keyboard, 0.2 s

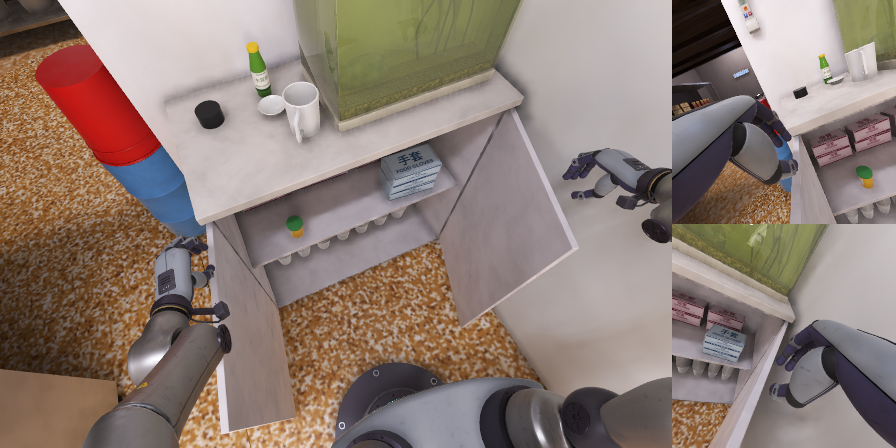R 528 649 448, -14 97 21, -7 -22 97, 30, tips 17 28 137, 25 75 138, 5 75 138, -14 75 134. L -307 652 276, 5 85 53, 42 46 -78, 30, tips 16 -29 137, 25 -75 138, 5 -74 138, -14 -76 134. Camera 1623, -3 88 48, 100 4 0

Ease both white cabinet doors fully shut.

R> d23 f29 s10 i2 j2 x1 L> a26 f10 s32 k5 e1 j4
